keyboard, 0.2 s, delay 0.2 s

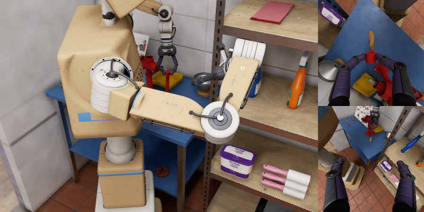R 177 599 1022, -22 63 74, 94 -7 34, 126, tips 0 -74 146, 0 74 147. L 26 867 1540, 2 98 -19, -99 -1 -17, 20, tips 0 18 145, 0 -19 146. Base. Camera 1104, -1 57 82, 100 2 0

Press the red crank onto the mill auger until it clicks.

L> d10 f11 w26 k2 q17 l2 x16 index 0 1 -1
